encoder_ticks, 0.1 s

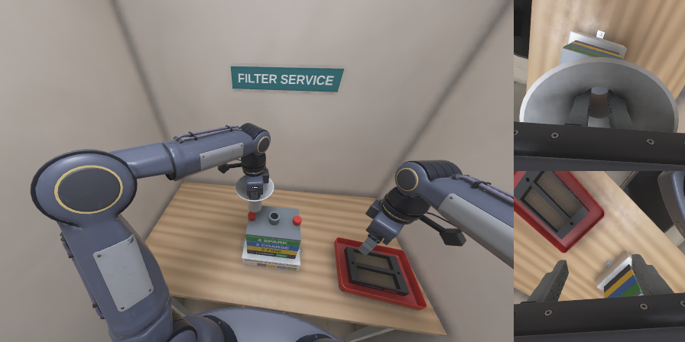R joints -12 -7 -5 110 -21 80 -36, 325 -268 1102, 1 0 -100, -72 69 0, 80. L joints -20 25 13 87 -23 80 -40, 435 68 1095, 0 0 -100, 98 20 0, 20. Torso joints 516. Base. Camera 56 10 1540, 76 10 -65, 13 -99 0
1917,1969,1987,3299,1812,2953,1639,80,1819,2333,2194,3042,1792,2962,1596,20,516,0,0,2048

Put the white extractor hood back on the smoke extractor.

1917,1969,1987,3299,1812,2953,1638,80,1757,2379,2209,3003,1793,2976,1667,28,516,0,0,2048
